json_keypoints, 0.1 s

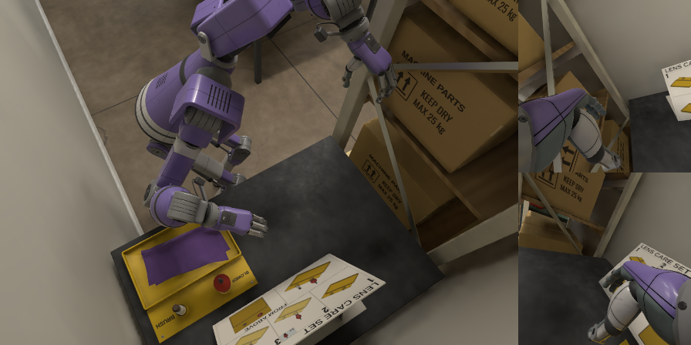R 240 -457 151, 27 14 -95, 96 -13 25, 75, tips 15 2 124, 21 92 126, 4 92 125, -12 93 122. L 496 -178 443, 5 -10 -99, -89 45 -9, 74, tips 15 -2 124, 21 -92 126, 4 -92 125, -13 -92 122. Base. Camera 315 -762 1110, -6 44 -90, 99 12 -1
{"right": {"points": [208.3, -473.6, 265.7, 194.7, -450.8, 139.4, 286.0, -463.1, 163.2], "thumb": [15.0, 1.5, 124.2], "index": [21.2, 91.8, 125.6], "middle": [3.6, 91.7, 125.4], "ring": [-12.5, 92.5, 121.9]}, "left": {"points": [490.2, -166.1, 562.7, 454.0, -156.7, 439.3, 537.8, -199.5, 447.6], "thumb": [14.7, -2.1, 124.3], "index": [20.9, -91.5, 125.7], "middle": [3.6, -91.6, 125.0], "ring": [-12.8, -92.0, 122.0]}, "base": [0.0, 0.0, 0.000]}

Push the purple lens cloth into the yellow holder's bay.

{"right": {"points": [226.3, -451.1, 307.6, 206.6, -427.0, 182.2, 299.2, -439.6, 201.6], "thumb": [14.9, 1.3, 124.5], "index": [21.1, 91.4, 125.5], "middle": [3.7, 91.8, 125.4], "ring": [-12.4, 92.7, 121.9]}, "left": {"points": [490.1, -166.1, 562.4, 454.0, -156.7, 439.0, 537.7, -199.4, 447.3], "thumb": [14.7, -2.2, 124.3], "index": [20.9, -91.7, 125.7], "middle": [3.7, -91.8, 125.0], "ring": [-12.8, -92.1, 122.0]}, "base": [0.0, 0.1, 0.000]}
